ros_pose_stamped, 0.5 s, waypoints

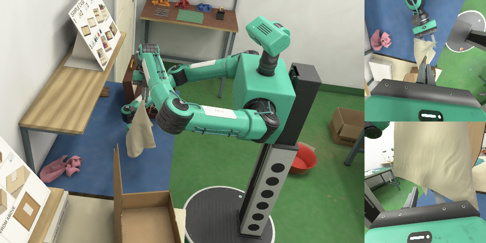R 524 119 922, -57 82 -7, 82 57 0, 39. L 550 110 1149, -1 14 -99, -99 -10 -1, 2. Base. Camera 417 1350 2007, -3 -79 -61, -99 -6 13
right_pose: {position: {x: 0.5237, y: 0.1193, z: 0.9219}, orientation: {x: -0.338, y: -0.650, z: -0.315, w: 0.604}}
right_gripper: {position: 0.0392}
left_pose: {position: {x: 0.5502, y: 0.1098, z: 1.1490}, orientation: {x: -0.740, y: 0.669, z: 0.049, w: 0.048}}
left_gripper: {position: 0.0020}
base: {forward: 0.0000, left: 0.0000, turn_left: 0.000}

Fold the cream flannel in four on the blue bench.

right_pose: {position: {x: 0.5239, y: 0.1192, z: 0.9219}, orientation: {x: -0.338, y: -0.650, z: -0.315, w: 0.604}}
right_gripper: {position: 0.0342}
left_pose: {position: {x: 0.5502, y: 0.1098, z: 1.1491}, orientation: {x: -0.740, y: 0.669, z: 0.049, w: 0.049}}
left_gripper: {position: 0.0034}
